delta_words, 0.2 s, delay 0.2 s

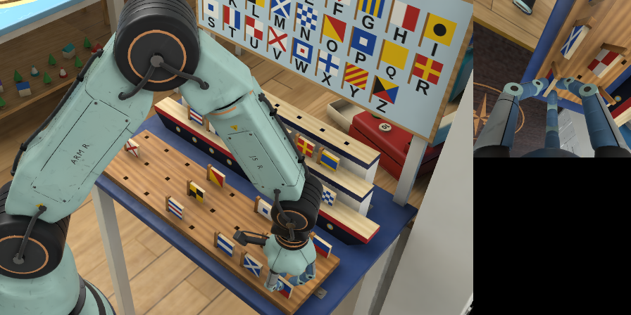R 113 906 612, 1 100 10, 67 -8 74, 14, tips 0 -15 146, 12 8 147, -12 8 146. Base. Camera 1733, 2 69 72, 100 -2 0

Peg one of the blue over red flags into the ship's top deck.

R down 9 away 1 tipaway 0 close 8t500520488i476486483m524486483 B500500500
